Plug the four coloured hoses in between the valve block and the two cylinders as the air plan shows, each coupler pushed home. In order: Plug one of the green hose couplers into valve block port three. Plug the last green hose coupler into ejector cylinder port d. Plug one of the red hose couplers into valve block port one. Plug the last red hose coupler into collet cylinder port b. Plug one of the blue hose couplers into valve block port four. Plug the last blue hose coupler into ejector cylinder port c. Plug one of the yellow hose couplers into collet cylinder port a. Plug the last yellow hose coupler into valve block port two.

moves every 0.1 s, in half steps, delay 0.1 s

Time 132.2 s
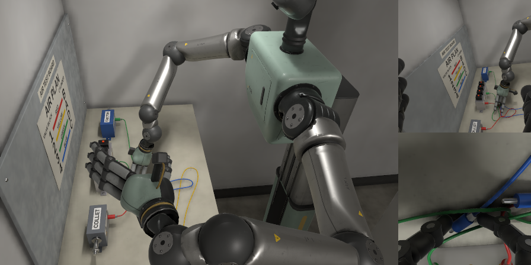C539 R445760499464593496512500401028t500477644i523601631m500522646r477598633e484650565 L474612368458509590586535537126t500576645i523426647m500426647r477426647e576632329

hold
hold
hold
hold
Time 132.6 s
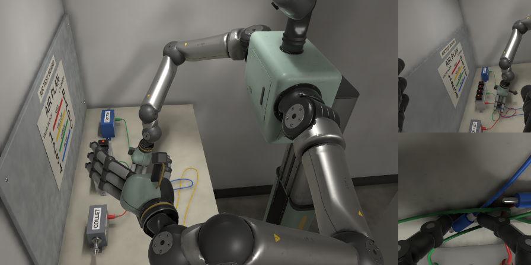C539 R444760499464593496512500401028t500477644i523601631m500522646r477598633e484650565 L473612368458509590586535537126t500576645i523426647m500426647r477426647e576632329

hold
hold
R502498505
R501498507
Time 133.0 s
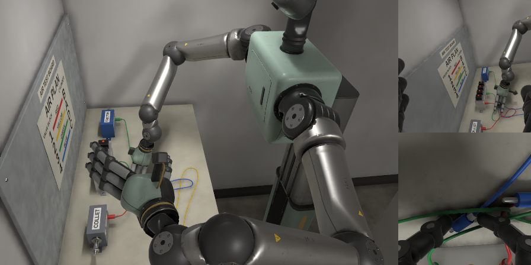C539 R445760499464593496512500401028t500477645i523601631m500522646r477598633e484650565 L474612368458509590586535537126t500576645i523426647m500426647r477426647e576632329

R501498512
R503498515
R505498516
R507498513
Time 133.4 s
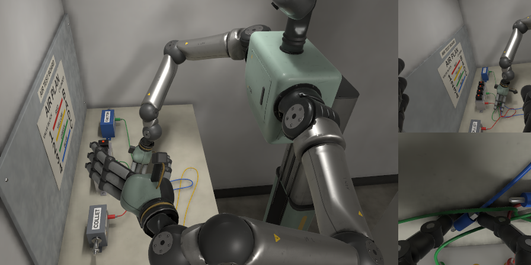C539 R445760502464593496512500401028t500477645i523601631m500522646r477598633e485649567 L474612368458509590586535537126t500576645i523426647m500426647r477426647e576632329

R508498511
R506500510
hold
hold
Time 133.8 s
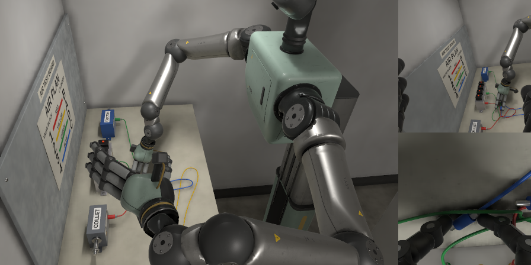C539 R446760503464593496512500401028t500477645i523601631m500522646r477598633e486649569 L474612368458509590586535537126t500576645i523426647m500426647r477426647e576632329

hold
R503496504486498497500
R503494506472498497500
R503492511468500497500
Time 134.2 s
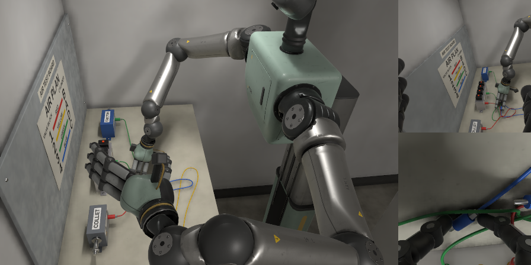C539 R446759503466593484513487402028t500477645i523601631m500522646r477598633e489649574 L473612368458509590586535537126t500576645i523426647m500426647r477426647e576632329

R509494509468500497500
R513496505479498498500
R520496501489498499500
R521498499
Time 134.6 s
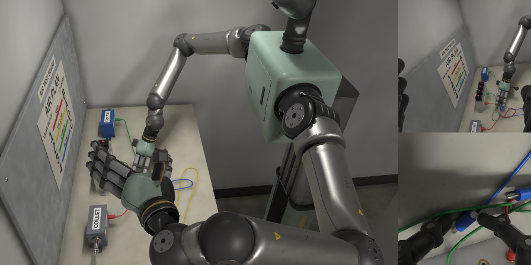C539 R448759504468590472513475404028t500477645i523601631m500522646r477598633e494648583 L474612369458510590586535537126t500576645i523426647m500426647r477426647e576632329

R522500500
R518498500
R511496501
R501488498504500500500
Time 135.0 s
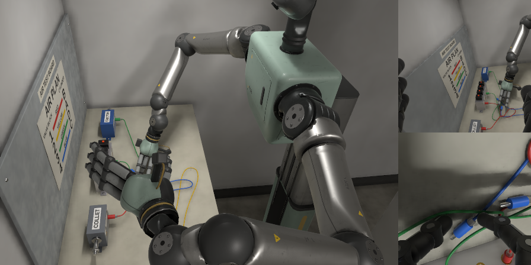C539 R452758503468590471513474404028t500477645i523601631m500522646r477598633e496649584 L474612368458509590586535537126t500576645i523426647m500426647r477426647e576632329

R495478497512500502500e477484479
R493462496519500503500
R496450495525500504500
R503448499528502503500
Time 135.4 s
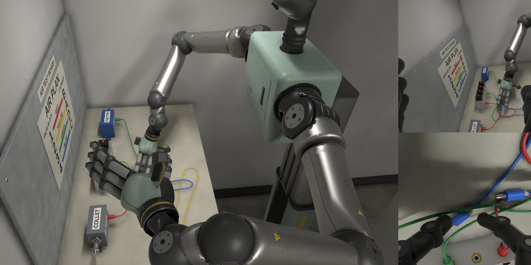C539 R450751503466592483514487402028t500477645i523601631m500522646r477598633e490644579 L473612368458509590586535537126t500576645i523426647m500426647r477426647e576632329

R505454503526502502500
R505470503517500502500
hold
hold
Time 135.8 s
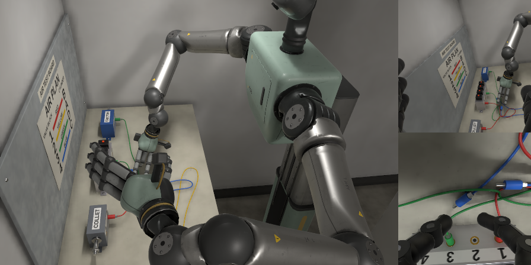C539 R451745503465593495513499401028t500477645i523601631m500522646r477598633e486642574 L474613368458509590586535537126t500576645i523426647m500426647r477426647e576632329

hold
R496504500500512500500t500501500i500502498m500499500
R488512496501524503500t500502500m500497500
R481522493500534504500t500508498i500500499m500487496r500502498
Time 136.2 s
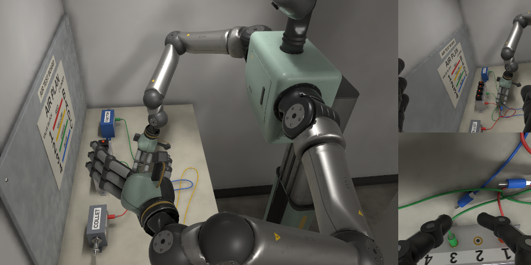C539 R449746503464593498505500400026t500477645i523600632m500521646r477598633e485644571 L474612368458509590586535537126t500576645i523426647m500426647r477426647e576632329

R477530492500542504500t500501500i500503498m500499500r500504496e484528444
R480532494502544505500t500506499i500502498m500492498r500503497e485530438
R487528495502542505500t500498501i500504496m500505502e489532443
R492522498500536504500i500502498
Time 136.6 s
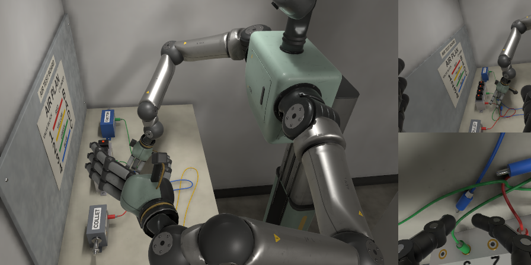C539 R445753501462592511473500404015t500482644i523601630m500514645r477597634e482650559 L473613368458509590586535537126t500576645i523426647m500426647r477426647e576632329

R497512501501526503500
R502506501
hold
hold
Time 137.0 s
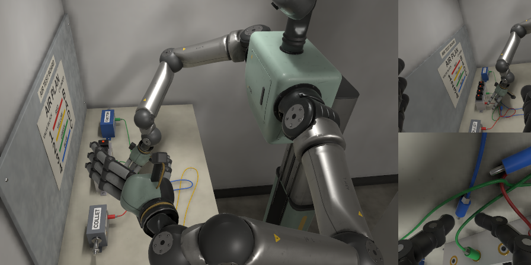C539 R444755501463591516462500408023t500479645i523602629m500519646r477597634e482653555 L474612368458509590586535537126t500576645i523426647m500426647r477426647e576632329

hold
R503498504500494500500
R506498505498482499500
R508500506498476499500
R509502505498480499500
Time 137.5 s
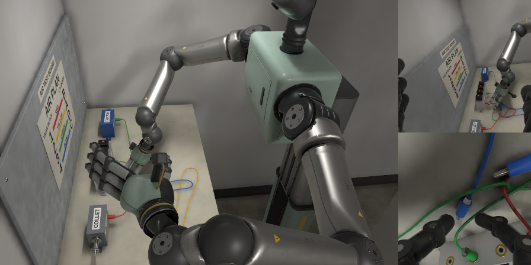C539 R445756501462592511474500404023t500479645i523602629m500519646r477597634e483652559 L473612368458509590586535537126t500576645i523426647m500426647r477426647e576632329

R507504504499486497500
R503508504
R502510501
R502510501
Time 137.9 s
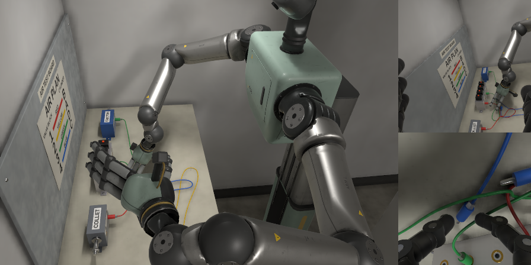C539 R446757502462592509478500403023t500479645i523602629m500519646r477597634e483652560 L474612368458509590586535537126t500576645i523426647m500426647r477426647e576632329

R501510503
R503510504
R503510504
R501508503
